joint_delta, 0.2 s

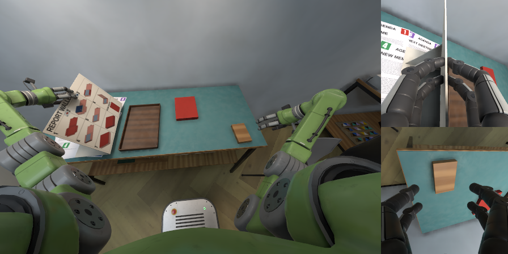R joints 46 -4 88 28 86 -148 -70, 463 -445 186, 26 31 -91, -10 95 30, 84, tips 18 -50 147, 18 50 147, -18 50 147, -18 -50 147. L joints 48 56 21 25 81 -99 89, 685 579 277, 75 -31 -58, 2 -87 49, 0, tips 18 7 146, 18 -5 145, -18 -6 145, -18 6 146. Torso joints 681. Base. Head -5 55. Camera 106 -5 736, 57 -5 -82, -9 -100 0

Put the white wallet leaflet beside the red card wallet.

R501500500500500500500501t500500500i500500500m500500500r500500500 L497502525494509473533501t500475484i500535475m500536474r500463473 B500500500 E500500
